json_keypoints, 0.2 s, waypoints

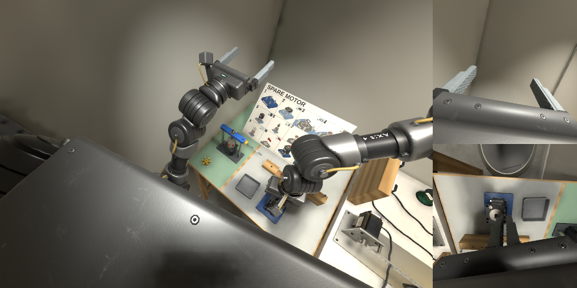R 338 -100 167, 0 0 -100, -1 100 0, 8. L 544 138 522, 93 -30 20, -32 -95 7, 110. Base. Camera 112 31 771, 48 24 -85, 44 -90 0
{"right": {"points": [338.2, -100.3, 286.5, 338.5, -114.3, 166.6, 338.3, -86.5, 166.5]}, "left": {"points": [432.1, 173.5, 497.3, 523.5, 76.5, 526.5, 564.6, 199.4, 517.0]}, "base": [0.0, 0.0, 0.000]}

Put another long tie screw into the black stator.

{"right": {"points": [338.3, -100.3, 280.4, 338.6, -110.4, 160.4, 338.5, -90.4, 160.4]}, "left": {"points": [432.0, 173.4, 497.3, 523.4, 76.3, 526.5, 564.5, 199.3, 517.1]}}
